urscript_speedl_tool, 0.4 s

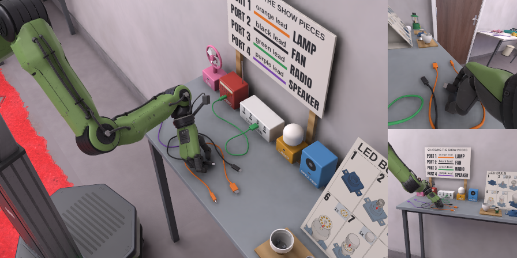R -51 1128 878, 44 89 -10, -19 -1 -98, 12, tips 17 28 106, 17 66 107, 7 43 70, -10 40 63. Base. Camera 1127, -6 74 67, 100 8 0

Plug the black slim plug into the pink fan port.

speedl(in_tool([0.006, 0.001, -0.010, -0.01, 0.00, -0.01]), a=5)
rq_move(222)
set_thumb([0.000, 0.000, 0.000])
set_index([0.000, 0.000, 0.000])
set_middle([0.000, 0.000, 0.004])
set_ring([0.000, 0.000, 0.004])
set_base([0.000, 0.000, 0.000])
